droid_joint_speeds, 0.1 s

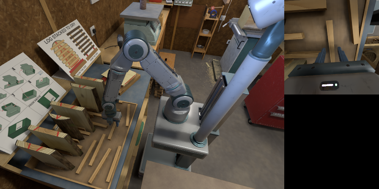R joints -14 34 4 126 -6 20 -68, 436 125 41, -1 0 -100, -100 -3 1, 40. Torso joints 599. Base. Camera 160 547 844, 14 -67 -73, -97 -23 2

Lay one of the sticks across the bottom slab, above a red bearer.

[0.00, 0.09, -0.02, 0.00, -0.02, -0.09, 0.01, 0.64, 0.000, 0.000, 0.000, 0.00]
